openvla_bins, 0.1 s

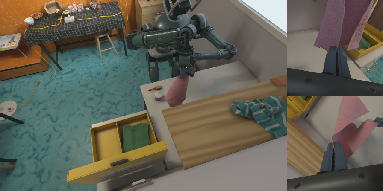R 200 -101 678, 8 78 62, 25 -62 74, 2. L 259 -81 871, -36 91 -20, -92 -31 22, 2. Base. Camera 1730, -3 -50 -86

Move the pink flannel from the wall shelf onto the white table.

128 128 128 128 128 128 0 128 128 128 128 128 128 0 128 128 128
